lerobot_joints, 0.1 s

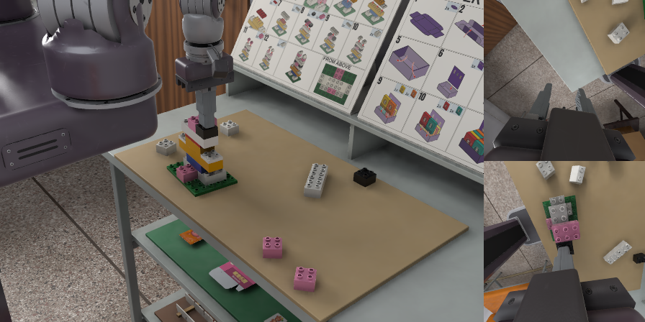R joints -36 34 35 96 1 15 -48, 345 23 153, 0 0 -100, 99 -11 0, 0. L joints 32 16 72 72 0 20 -78, 340 364 131, 0 0 -100, -71 -70 0, 48. Torso joints 829. Base. Camera -222 -811 639, 53 68 -50, 79 -62 -1
{"right_j1.pos": -36.4, "right_j2.pos": 34.1, "right_j3.pos": 34.7, "right_j4.pos": 96.0, "right_j5.pos": 0.7, "right_j6.pos": 15.3, "right_j7.pos": -47.8, "right_grip.pos": 0, "left_j1.pos": 31.9, "left_j2.pos": 15.5, "left_j3.pos": 72.0, "left_j4.pos": 72.3, "left_j5.pos": 0.1, "left_j6.pos": 20.0, "left_j7.pos": -77.7, "left_grip.pos": 52, "t1.pos": 828.9, "forward.pos": 0.0, "left.pos": 0.0, "turn_left.pos": 0.0}

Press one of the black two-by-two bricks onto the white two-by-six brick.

{"right_j1.pos": -36.4, "right_j2.pos": 33.1, "right_j3.pos": 34.5, "right_j4.pos": 96.6, "right_j5.pos": 0.7, "right_j6.pos": 15.7, "right_j7.pos": -47.7, "right_grip.pos": 2, "left_j1.pos": 31.9, "left_j2.pos": 15.4, "left_j3.pos": 72.0, "left_j4.pos": 72.4, "left_j5.pos": 0.1, "left_j6.pos": 20.0, "left_j7.pos": -77.7, "left_grip.pos": 52, "t1.pos": 828.8, "forward.pos": -0.1, "left.pos": 0.1, "turn_left.pos": 0.0}
